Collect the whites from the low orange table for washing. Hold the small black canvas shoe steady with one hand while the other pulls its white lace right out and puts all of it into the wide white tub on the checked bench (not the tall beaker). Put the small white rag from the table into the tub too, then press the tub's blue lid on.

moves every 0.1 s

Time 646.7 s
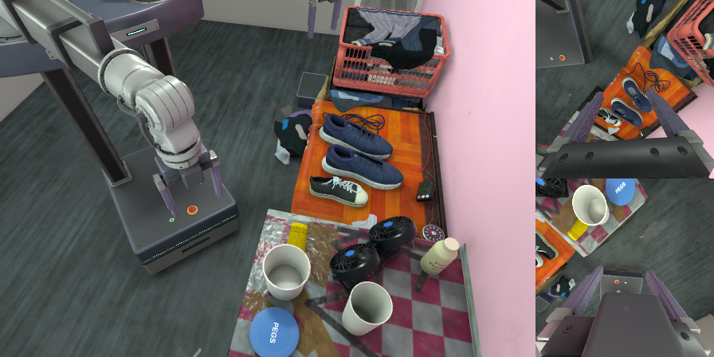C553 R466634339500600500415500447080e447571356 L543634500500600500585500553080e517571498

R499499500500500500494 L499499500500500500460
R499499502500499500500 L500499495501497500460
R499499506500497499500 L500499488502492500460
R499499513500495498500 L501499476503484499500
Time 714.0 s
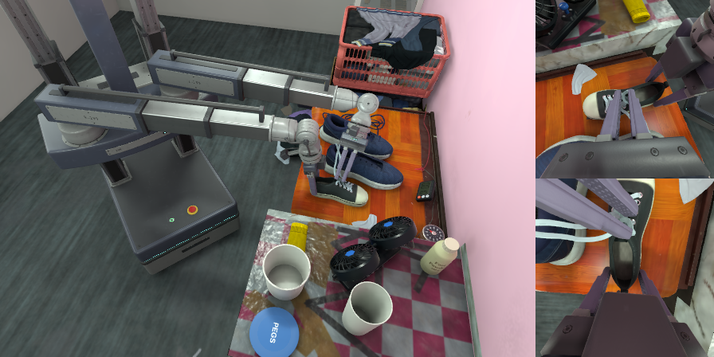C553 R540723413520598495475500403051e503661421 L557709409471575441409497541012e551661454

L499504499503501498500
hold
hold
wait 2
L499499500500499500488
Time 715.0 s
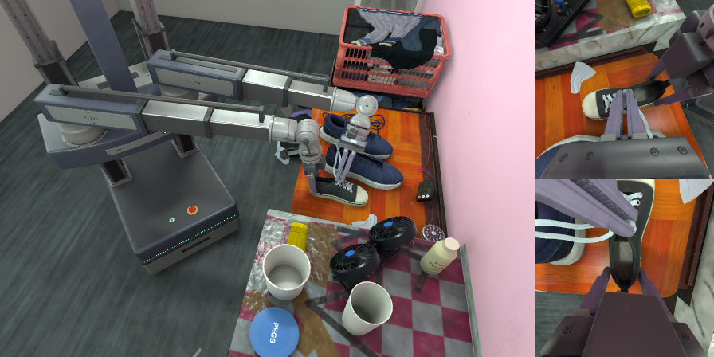C553 R540723413520598495475500403051e503661421 L557710409472577443409498541002e550661452

hold
hold
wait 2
L499499499499505497500
L499499498497510494500
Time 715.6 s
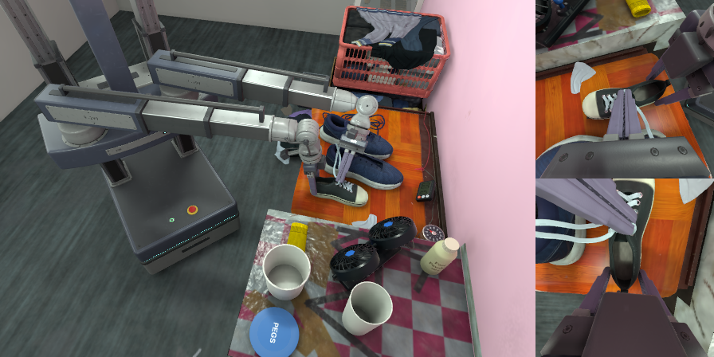C553 R540723413520598495475500403051e503661421 L557710409472577443410499543001e550661452

L499499497495517490500
L499499497494522487500
L498499497493524486500
L499499496492525485500
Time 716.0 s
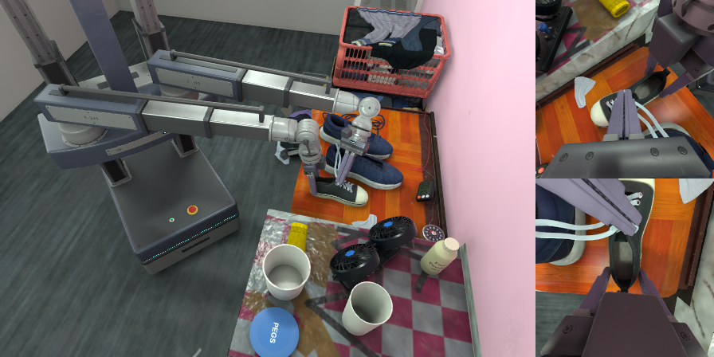C553 R540723413520598495475500403051e503661421 L557710408469578445426517565001e552661450

L499499496492525485500
L500499495492525486500
L499499495492524486500
L500499494491524486500
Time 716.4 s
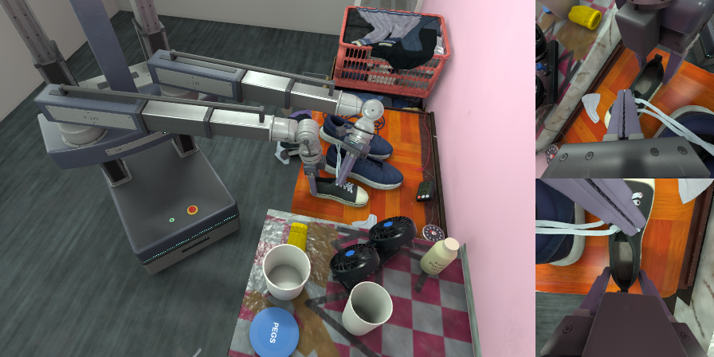C553 R540723413520598495474500403051e503661420 L557710407466578447456536582001e554661448

L500499494491524485500
L500499494490524484500
L500499494490523484500
L500499493489523483500
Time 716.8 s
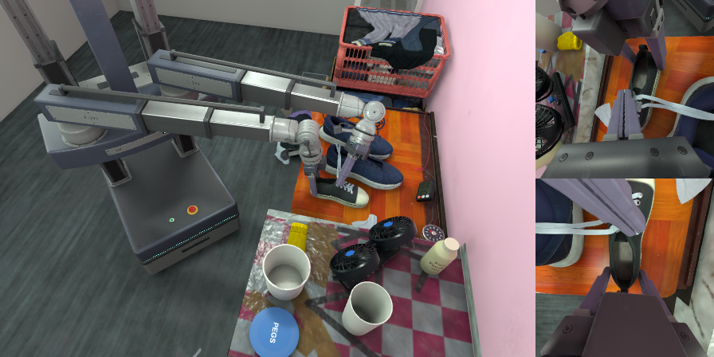C553 R541722413520598495473500404051e503661420 L556710406464578449493553585001e555661446

L501499493489523483500
L499499494490522484500
L499499497492518487500
L499498498494514490500
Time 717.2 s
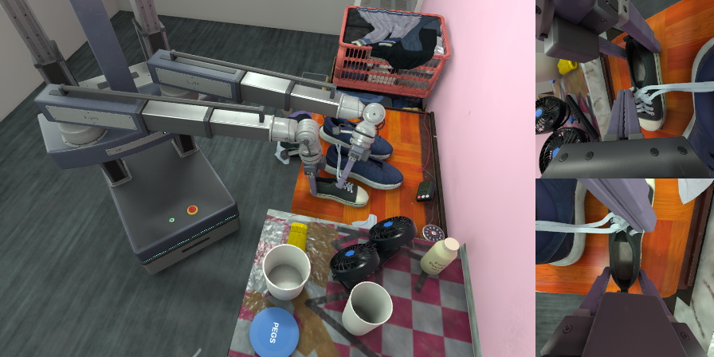C553 R540723413520598495474500403051e503661421 L557710404465578448528561574001e554661444

L499498499
L499498499499503498500
hold
hold
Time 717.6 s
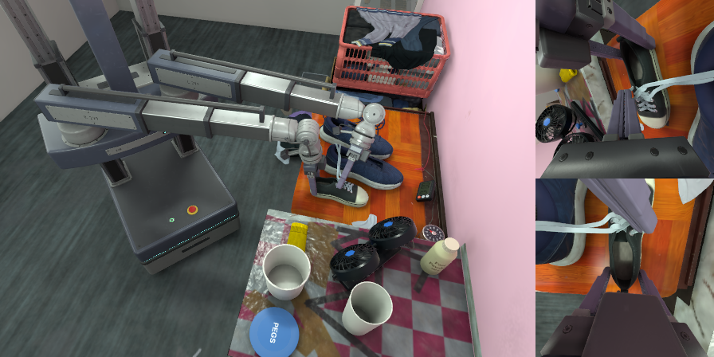C553 R540722413520598495474500403051e503661420 L556710404465578449537562570001e554661444

hold
L500498499499499500512
hold
L500498498
L500498498499499500500
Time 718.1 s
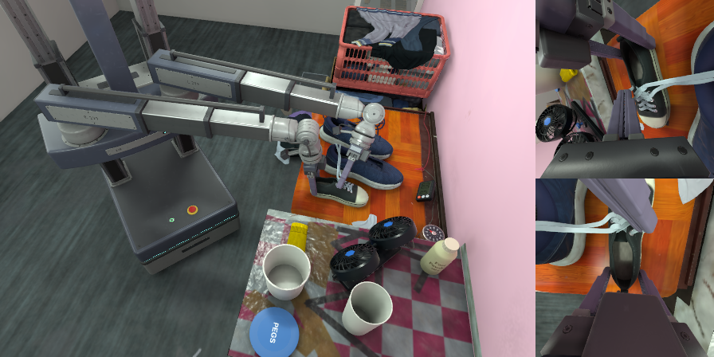C553 R540722413520598495474500403051e503661420 L556710404465578448537562569001e554661444

L500497498498499499500
L500498499
hold
L500499499
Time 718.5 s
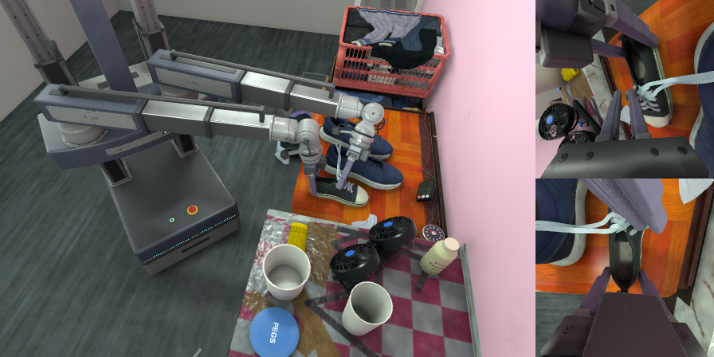C553 R540722413520598495475500403051e503661421 L556710403466578447537563569012e554661445

hold
hold
hold
L499499499500499500500
L500499499
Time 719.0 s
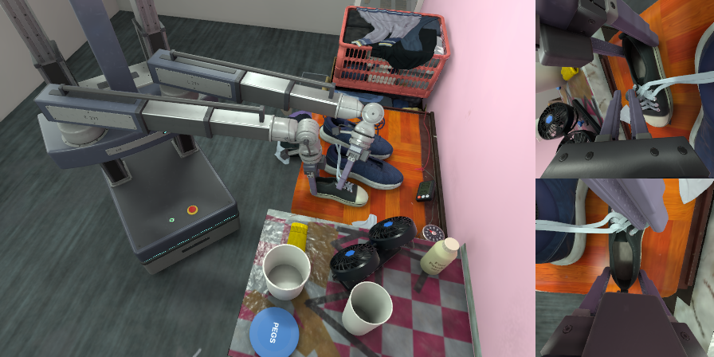C553 R540722413520598495475500403051e503661421 L556710403467578447536563569012e554661445

L500500498501498499500
L501501497502497499500
L500502496502497499500
L500501496502497500500
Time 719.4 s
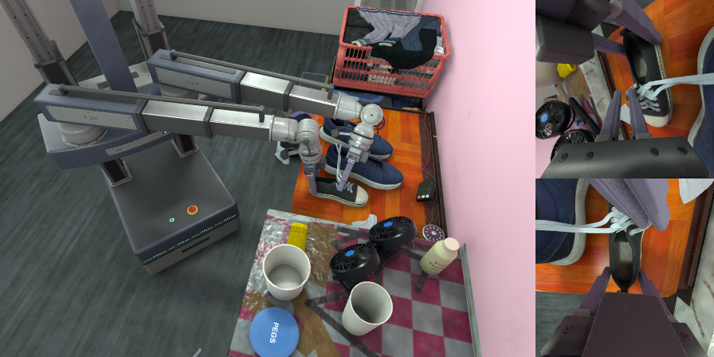C553 R540722413520598495475500403051e503661421 L557711402469579447534561572012e552661443

L500501496502497500500
L500501496502497500500
L500501497502498499500
L499500497501498499500
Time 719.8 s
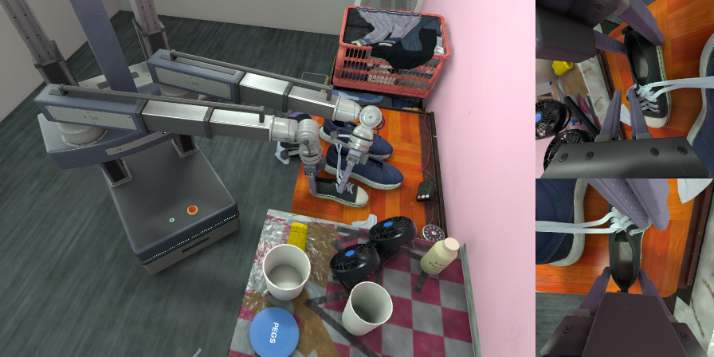C553 R540722413520598495474500403051e503661420 L557712401471581449532559575012e552661442

hold
hold
L500498498
hold
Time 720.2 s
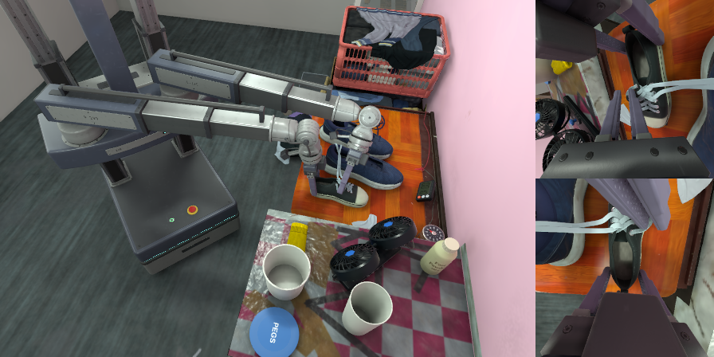C553 R540722413520598495474500403051e503661420 L557712401472581449531558575012e551661442

hold
hold
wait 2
L500495503498499502500
L500492507496498504511
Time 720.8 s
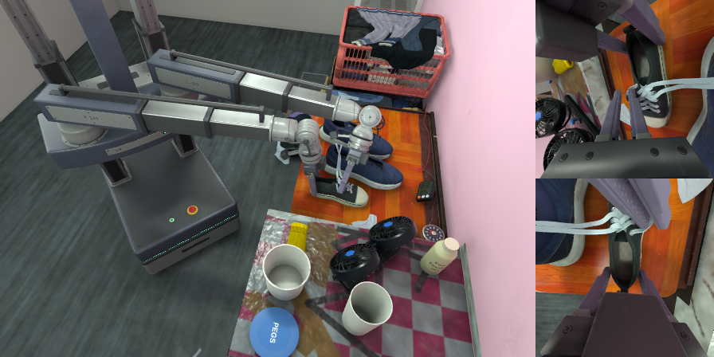C553 R540722413520598495474500403051e503661420 L557711401471580447530560574012e551661442

L502487511495493510500
L502483512496487515500
L502484511500478522500
L501487508506472527500
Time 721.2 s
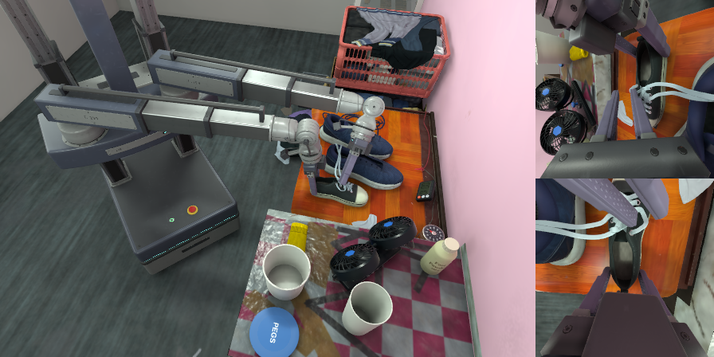C553 R540722413520598495475500403051e503661421 L558706405466572439499565576023e555661450

L500490506510468530500
L500492505512467531500
L499494504514466531500
L500497503515467531500
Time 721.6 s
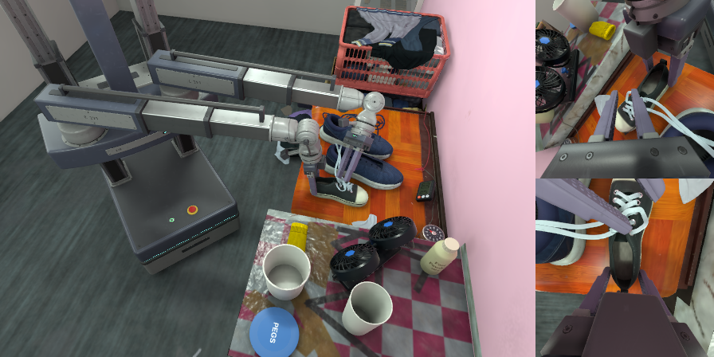C553 R540722413520598495475500403051e503661421 L558704407465568435442539572023e556661454

L500498502515466531500
L500498502515466531500
L499498503515467531500
L499498503514468530500
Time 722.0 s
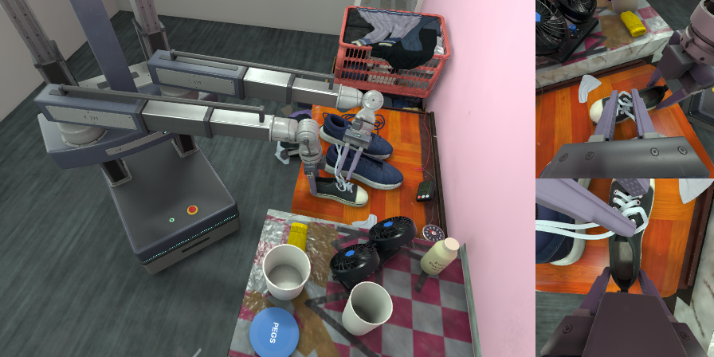C553 R540722413520598495475500403051e503661421 L558704408467568434409494540023e555661456

L499498502511474524500
L499498501508482517500
L499498500504491509500
hold
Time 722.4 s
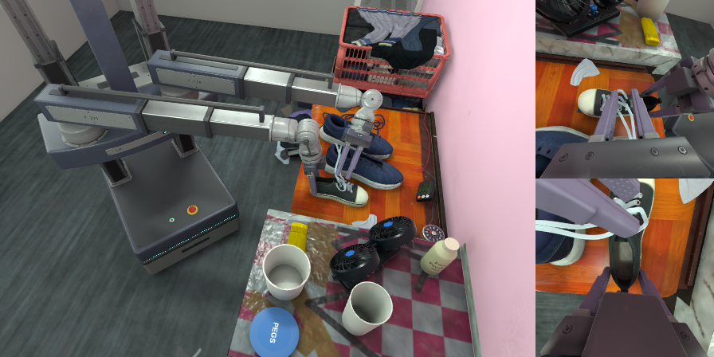C553 R540722413520598495475500403051e503661421 L558703409467567433406472518023e554661457

hold
hold
hold
hold
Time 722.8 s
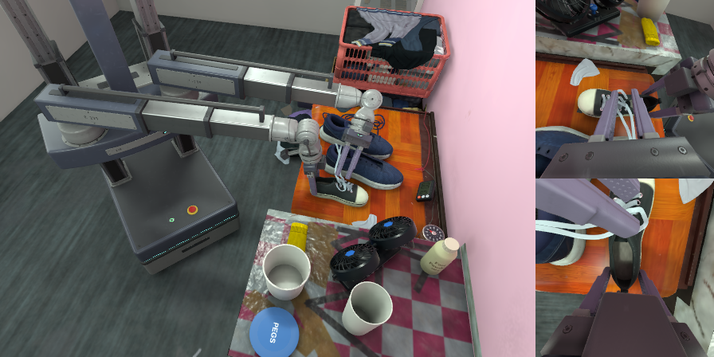C553 R540722413520598495475500403051e503661421 L558703409467567433406472518023e554661457

L500501500502498500489
L502503500503496501500
L503506499506494502500
L504508499507492502500
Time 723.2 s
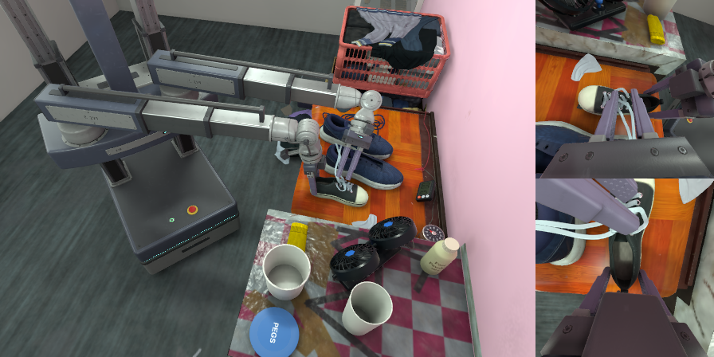C553 R540722413520598495475500403051e503661421 L559705409470570436405470511017e554661456

L504509499508491502500
L504509500508491501500
L503509499508493500500
L501508499507496499500
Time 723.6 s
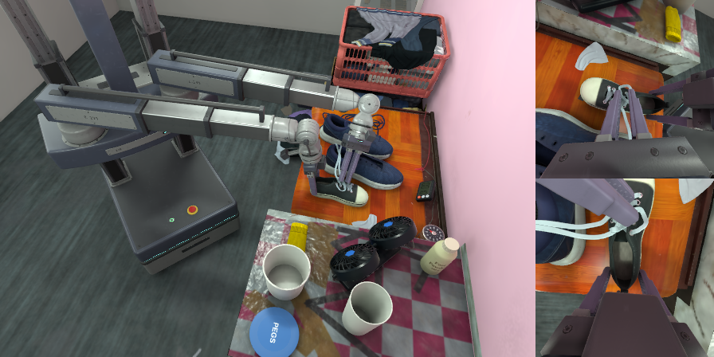C553 R540722413520598495475500403051e503661421 L561709409476577441405468497012e552661453

L500506498505499499500
L499504499504500499500
L499502499502500499500
L499500500
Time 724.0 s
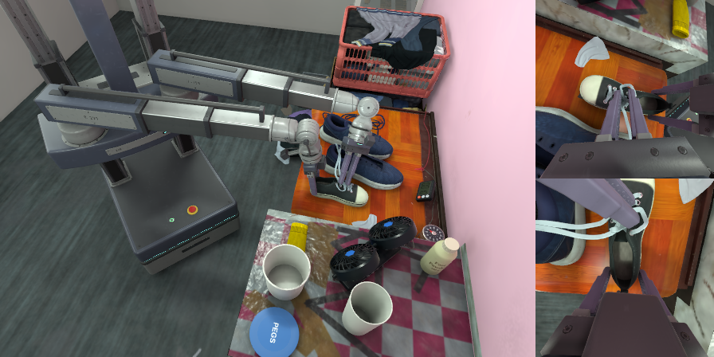C553 R540722413520598495475500403051e503661421 L561711408477580444405470495012e551661451

hold
hold
hold
hold
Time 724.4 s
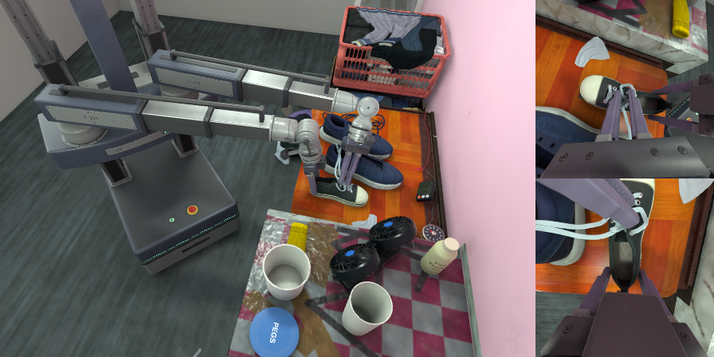C553 R540722413520598495475500403051e503661421 L561711408477580444405470495012e551661451

hold
hold
hold
L499499500500500500487
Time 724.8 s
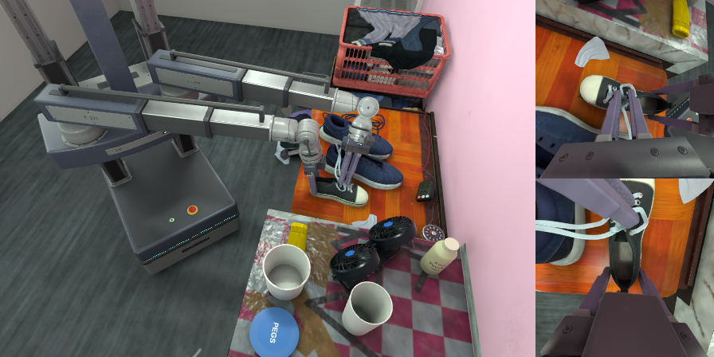C553 R540722413520598495475500403051e503661421 L561711408477580444405470495012e551661451

hold
hold
hold
hold
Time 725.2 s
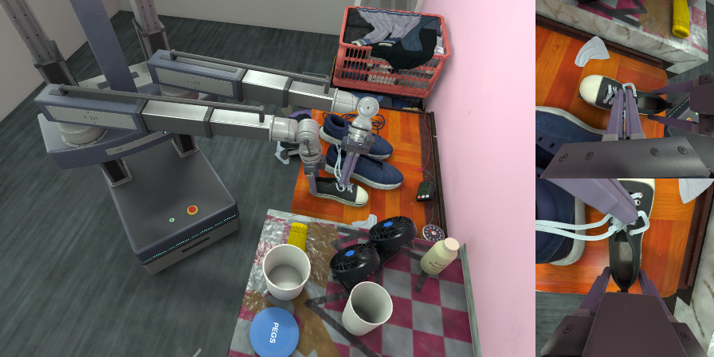C553 R540722413520598495475500403051e503661421 L561711408477580444405470495001e551661451

hold
hold
L500499500
hold
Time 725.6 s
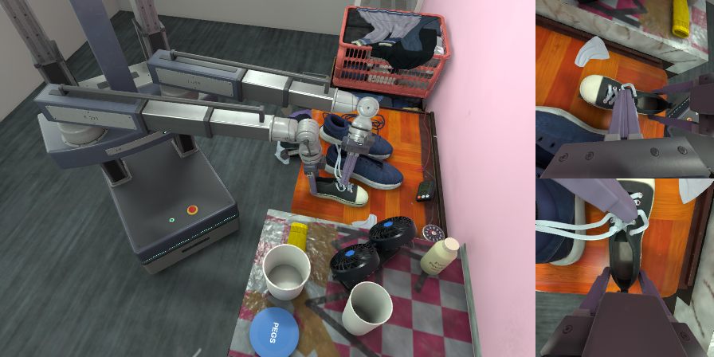C553 R540722413520598495475500403051e503661421 L561711408477580444405470495000e551661451

hold
hold
hold
L499497499499503499500
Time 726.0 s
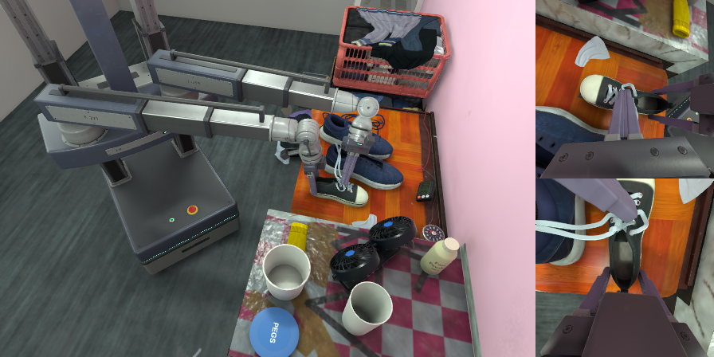C553 R540722413520598495475500403051e503661421 L561711408477580444405470496000e551661451

L498496498497506498500
L497493497494511496500
L496491496491515494500
L496491494489521491500
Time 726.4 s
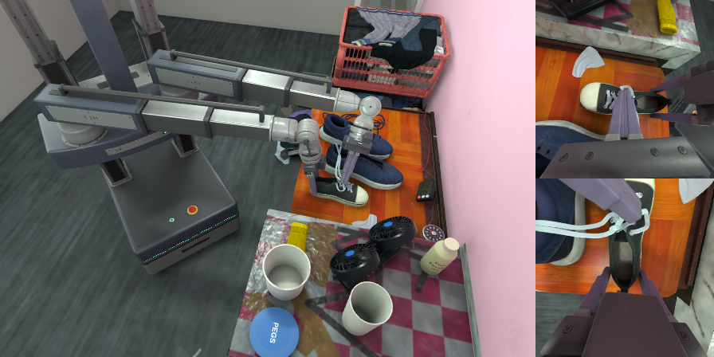C553 R540722413520598495475500403051e503661421 L560709407473576441404476514000e552661451

L495492493489525487500
L495493492487529483500
L494494492486531481500
L494494492486531480500
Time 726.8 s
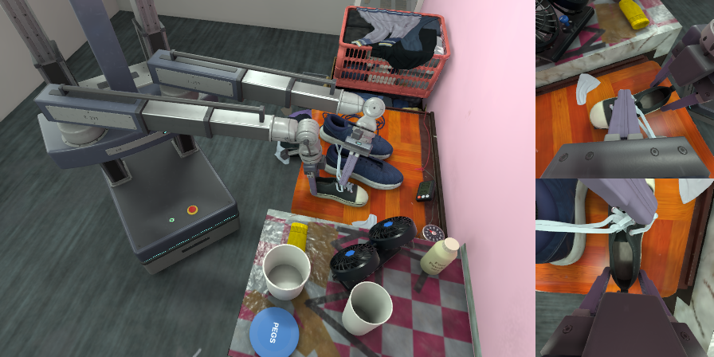C553 R540722413520598495475500403051e503661421 L558707404466573440415503552000e555661449

L494495493486530480500
L494495493485530479500
L494496492485530478500
L494497492485530478500
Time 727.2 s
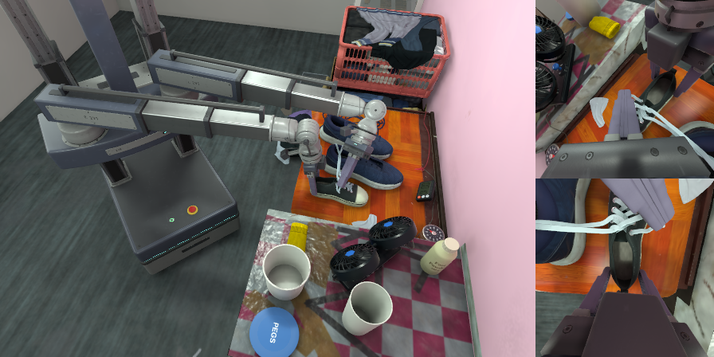C553 R540722413520598495475500403051e503661421 L556706401463571440448537577000e555661447

L494498492485529478500
L495498493485529477500
L495499493485529477500
L495499494485529477500
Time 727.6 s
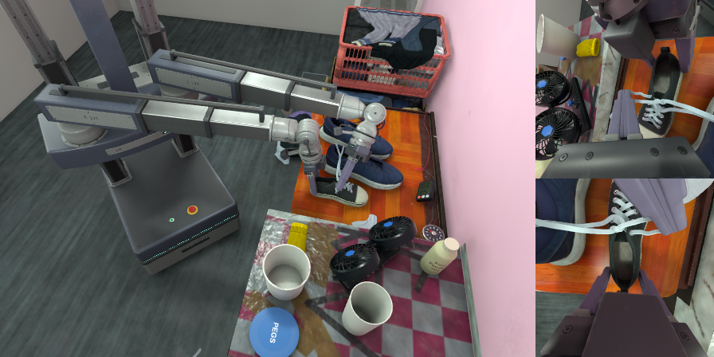C553 R540722413520598495475500403051e503661421 L554706398461571441495562578000e555661444

L495499494486528477500
L496500495486528477500
L497501495486528476500
L497501495486528476500
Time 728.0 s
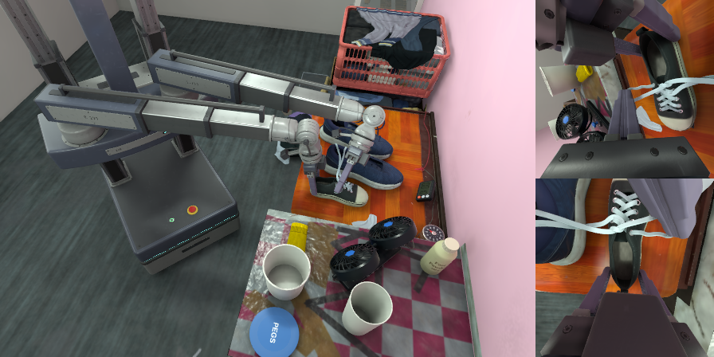C553 R540722413520598495475500403051e503661421 L553706396461572442543569557000e554661441

L497501495487527477500
L497500497490522482500
L498500498493516487500
L499499499496508493500
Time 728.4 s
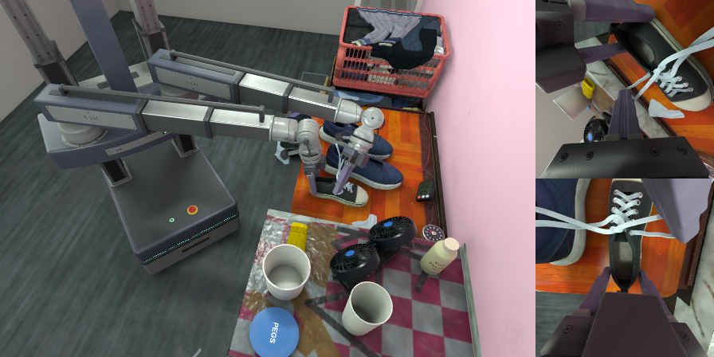C553 R540722413520598495475500403051e503661421 L552707395462573443571562533000e552661440

L499499499
hold
L499499500500500500500
hold
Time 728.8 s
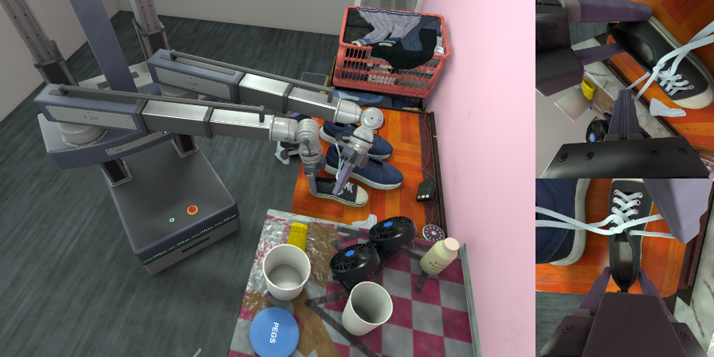C553 R540722413520598495475500403051e503661421 L552707395462573443572562532000e552661440

hold
hold
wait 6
L499498500500500500512
hold
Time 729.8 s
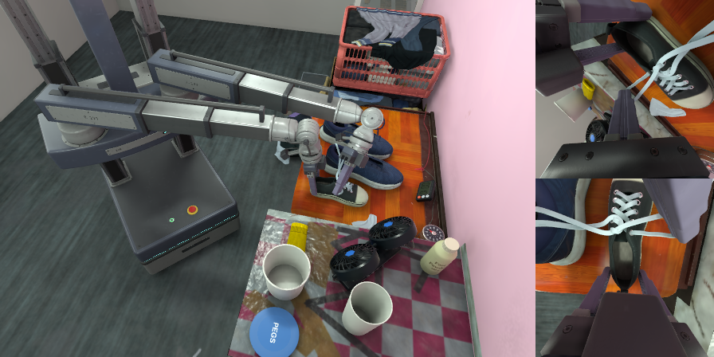C553 R540722413520598495475500403051e503661421 L552707395462573443572562532000e552661440

hold
hold
hold
hold
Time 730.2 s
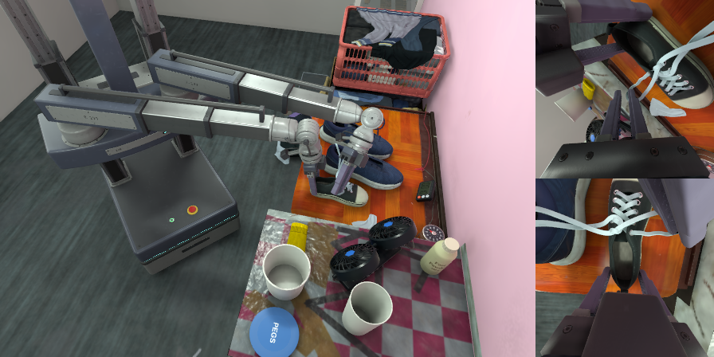C553 R540722413520598495475500403051e503661421 L552707395462573443572562532012e552661440

hold
hold
hold
L502494503500495506500
L504490506502489513508
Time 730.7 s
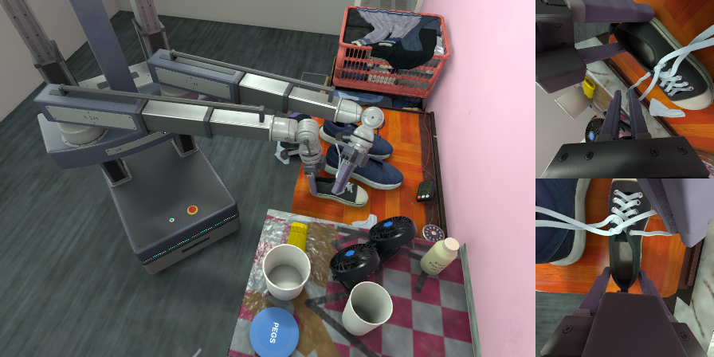C553 R540722413520598495475500403051e503661421 L553706396461571442567565535012e553661440

L507485511505479523500
L507484513508472529500
L505488512513468532500
L503494510517467532500
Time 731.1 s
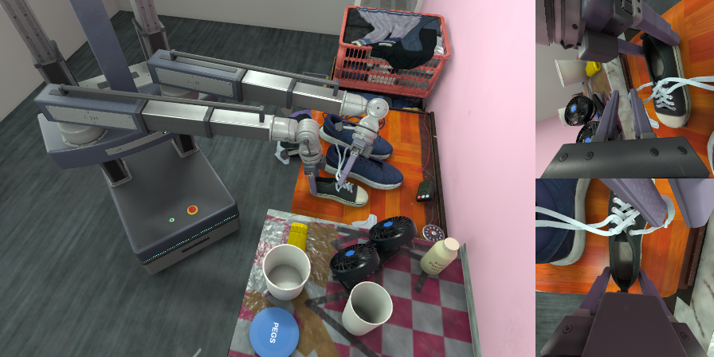C553 R540722413520598495475500403051e503661421 L555702400458564436521576562020e557661448

L501497508519466532500
L500499509519466531504
L500499509519466531500
L501500509519466531500
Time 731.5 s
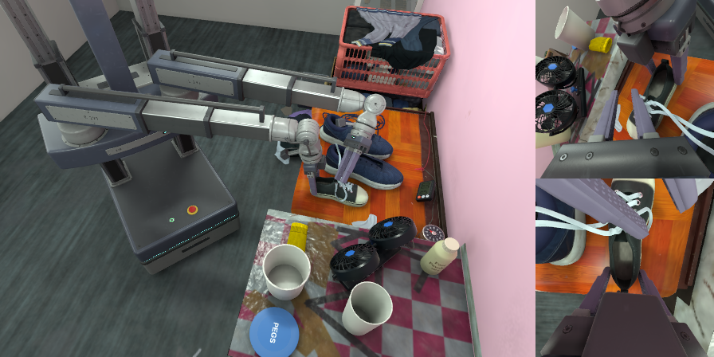C553 R540722413520598495475500403051e503661421 L556702404461564434459552575024e556661452

L501501509519465531500
L500502509520465531500
L500503510519465530500
L501503510518466529500
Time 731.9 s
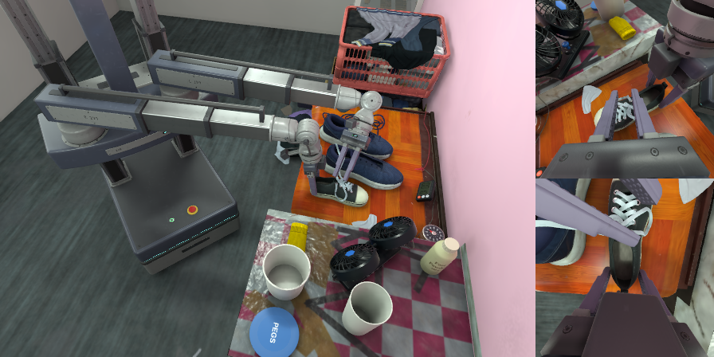C553 R540722413520598495475500403051e503661421 L556703408466567434415508552024e554661455

L500502509514472523500
L500501506510480516500
L499500502505490508500
L499499500502496503500
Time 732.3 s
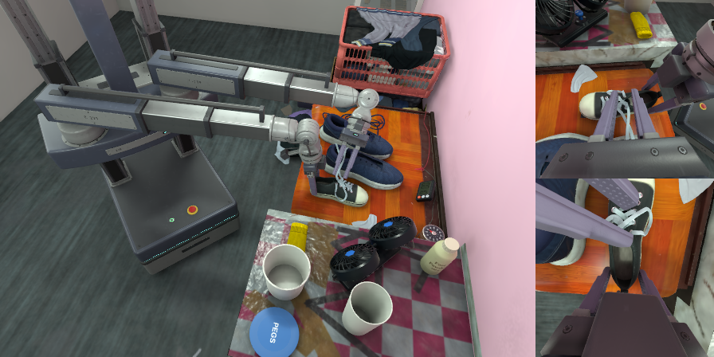C553 R540722413520598495475500403051e503661421 L556704410468568434406485530024e552661457

hold
hold
hold
hold
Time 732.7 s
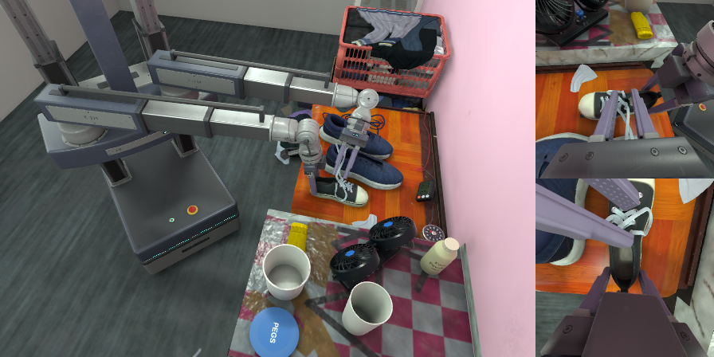C553 R540722413520598495475500403051e503661421 L556704410468568434406485530024e552661457

hold
L503501493502499499493
L506505486504497498500
L510509480506494497500
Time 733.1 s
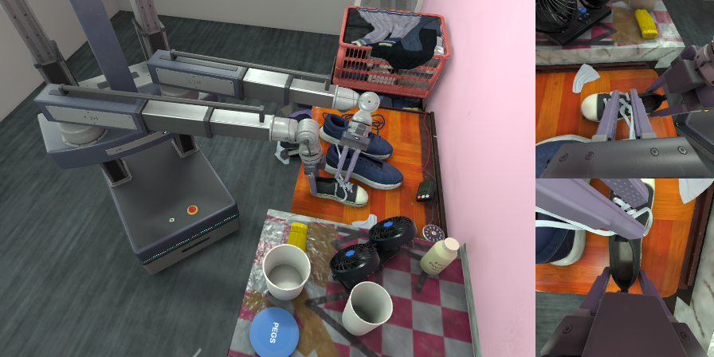C553 R540722413520598495475500403051e503661421 L558706406471571435405485527017e552661455

L511512480508493496500
L509514485509494495500
L507513493509496496500
L503511497508497497500
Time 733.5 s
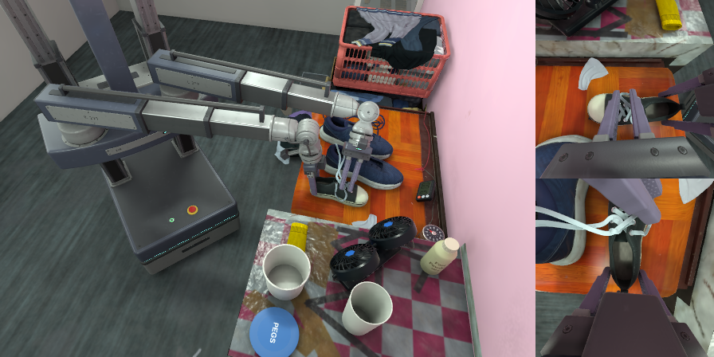C553 R540722413520598495475500403051e503661421 L562711401480579443402488518017e550661446

L502509499507498497500
L499507499506500497500
L499506499506500498500
L499504499504500499500
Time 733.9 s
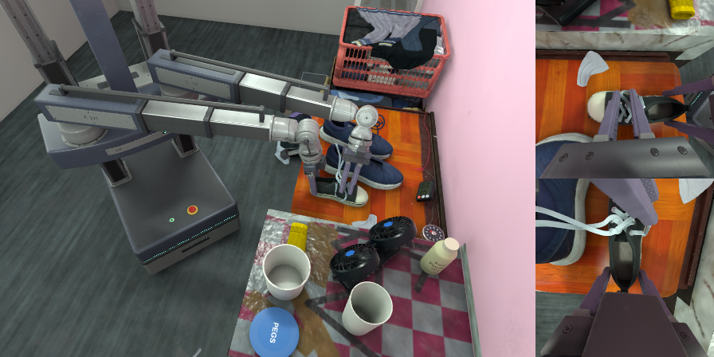C553 R540722413520598495475500403051e503661421 L562714401483585450402490516017e549661442

L500502499503500499500
hold
hold
L499499500
